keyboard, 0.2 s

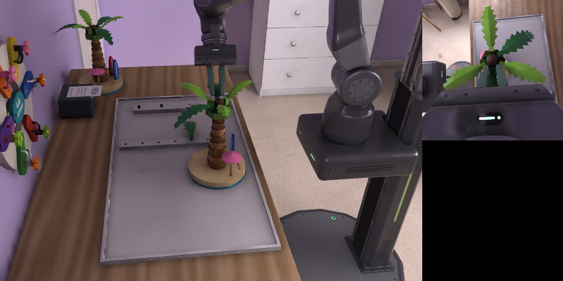R 27 580 1069, 8 82 -57, -99 0 -13, 16. Base. Camera 838, 1 57 82, 100 -2 0

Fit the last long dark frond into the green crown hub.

> a4 r21 w20 z6
